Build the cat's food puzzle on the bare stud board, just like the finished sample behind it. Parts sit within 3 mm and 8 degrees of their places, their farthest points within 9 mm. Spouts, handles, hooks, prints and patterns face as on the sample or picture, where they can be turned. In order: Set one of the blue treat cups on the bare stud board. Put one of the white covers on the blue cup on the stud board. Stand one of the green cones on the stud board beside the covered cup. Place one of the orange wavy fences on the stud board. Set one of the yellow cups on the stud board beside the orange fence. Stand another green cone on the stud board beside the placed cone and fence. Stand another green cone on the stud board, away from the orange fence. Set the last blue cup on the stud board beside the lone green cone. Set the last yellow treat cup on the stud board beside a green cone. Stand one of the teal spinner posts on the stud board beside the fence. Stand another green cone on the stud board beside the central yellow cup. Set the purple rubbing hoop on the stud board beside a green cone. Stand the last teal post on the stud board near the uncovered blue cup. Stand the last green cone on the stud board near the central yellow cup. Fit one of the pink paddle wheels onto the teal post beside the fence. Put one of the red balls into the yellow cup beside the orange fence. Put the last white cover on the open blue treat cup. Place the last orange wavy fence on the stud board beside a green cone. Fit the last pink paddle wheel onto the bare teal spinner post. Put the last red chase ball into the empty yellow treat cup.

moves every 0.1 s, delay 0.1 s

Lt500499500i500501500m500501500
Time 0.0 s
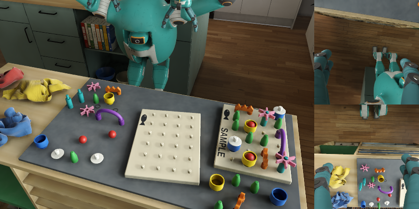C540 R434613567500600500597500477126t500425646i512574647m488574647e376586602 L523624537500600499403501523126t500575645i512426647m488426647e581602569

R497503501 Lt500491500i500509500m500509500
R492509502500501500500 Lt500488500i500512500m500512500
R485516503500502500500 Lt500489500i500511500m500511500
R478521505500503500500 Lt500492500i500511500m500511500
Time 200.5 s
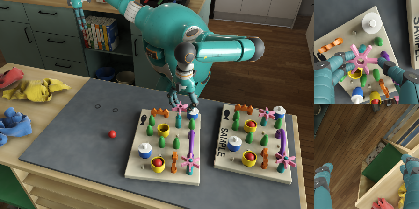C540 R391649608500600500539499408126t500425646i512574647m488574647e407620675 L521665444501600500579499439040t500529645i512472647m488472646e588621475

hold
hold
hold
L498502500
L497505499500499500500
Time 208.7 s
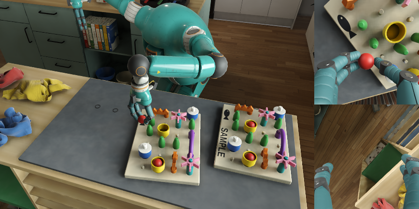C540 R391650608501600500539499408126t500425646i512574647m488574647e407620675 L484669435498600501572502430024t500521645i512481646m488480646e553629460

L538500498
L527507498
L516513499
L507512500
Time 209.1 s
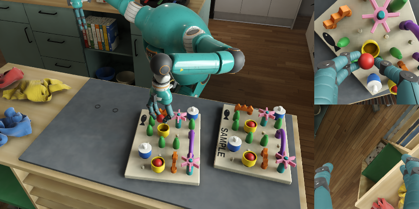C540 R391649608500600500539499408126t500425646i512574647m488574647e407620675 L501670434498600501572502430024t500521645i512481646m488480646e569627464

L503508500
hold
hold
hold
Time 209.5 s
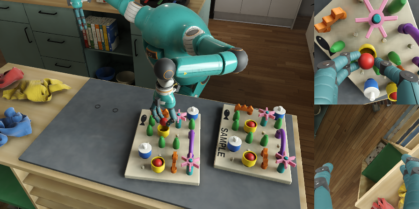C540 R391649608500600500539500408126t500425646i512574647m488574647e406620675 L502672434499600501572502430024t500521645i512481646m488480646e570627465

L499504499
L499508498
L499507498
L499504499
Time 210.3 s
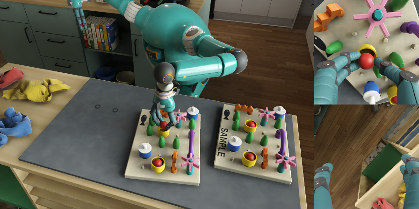C540 R391649608500600500539500408126t500425646i512574647m488574647e406620675 L502676433499600501572502430024t500521645i512481646m488480646e570628464

hold
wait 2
Lt500494499i500504499m500505499
Lt500501500i500501500m500501500
Lt500501500i500499500m500499500
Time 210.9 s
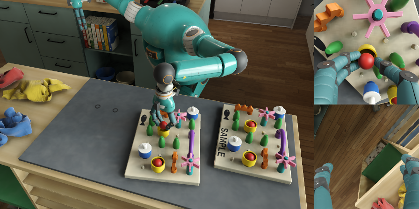C540 R391649608500600500539500408126t500425646i512574647m488574647e406620675 L502676433499600501572502430026t500523645i512480647m488480647e570628464

Lt500502500i500497500m500497500
hold
hold
Li500498500m500499500
Lt500501500i500498500m500499500
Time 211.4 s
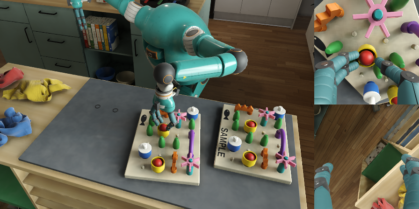C540 R391649608500600500539500408126t500425646i512574647m488574647e406620675 L502676433499600501572502430030t500524645i512478647m488477647e570628464

Lm500499500
hold
hold
hold
L502495504
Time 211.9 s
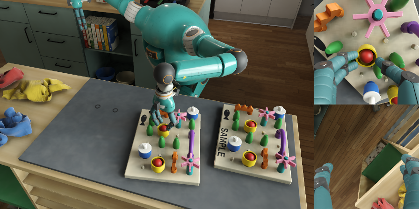C540 R391649608500600500539500408126t500425646i512574647m488574647e406620675 L502676433499600501572502430032t500525645i512476647m488476647e570628464

L503489508
L505482512500501500500
L507478516t500504500i500496500m500496500
L509472521500501500500t500513500i500487500m500487500
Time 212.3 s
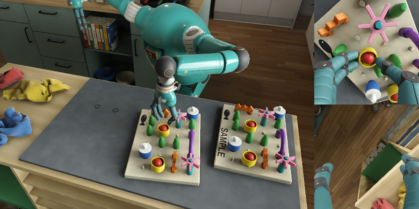C540 R391649608500600500539500408126t500425646i512574647m488574647e406620675 L504669438499600501571502430034t500526645i512475647m488475647e573626466

L510468524500502500500t500518500i500482500m500482500
L511464526501502500500
L512464527501502500500
L511466525
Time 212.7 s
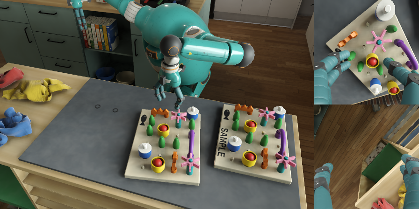C540 R391649608500600500539500408126t500425646i512574647m488574647e406620675 L509655449499600501569502428067t500543645i512458647m488459647e577623469

L510469523500502500500
L508476518
L506482513501501500500e502493504
L504487510e501492503
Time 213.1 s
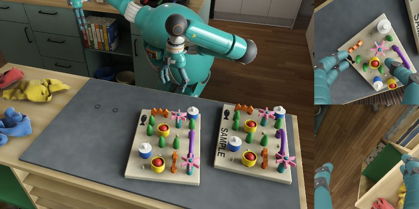C540 R391649608500600500539500408126t500425646i512574647m488574647e406620675 L513644457499600501568502426069t500544645i512458647m488458647e579620470

L503490508e501492504
L501495504e501495502
Le500498501
L500500500
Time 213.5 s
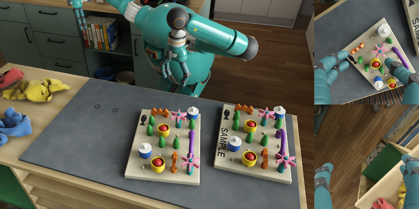C540 R391649608500600500539500408126t500425646i512574647m488574647e407620675 L514641459499600501568502426069t500544645i512457647m488458647e580618471

hold
hold
hold
hold
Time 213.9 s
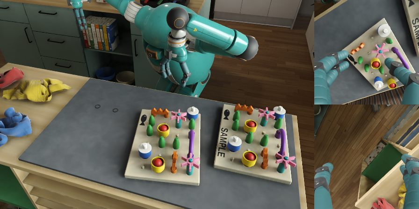C540 R391649608500600500539500408126t500425646i512574647m488574647e407620675 L514641459499600501568502426069t500544645i512457647m488458647e580618471

hold
hold
hold
hold
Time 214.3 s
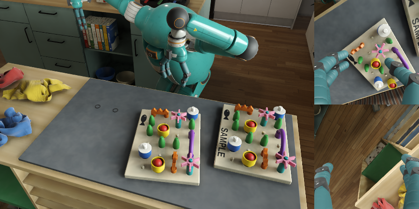C540 R391649608500600500539500408126t500425646i512574647m488574647e407620675 L514641459499600501568502426069t500544645i512457647m488458647e580618471

done
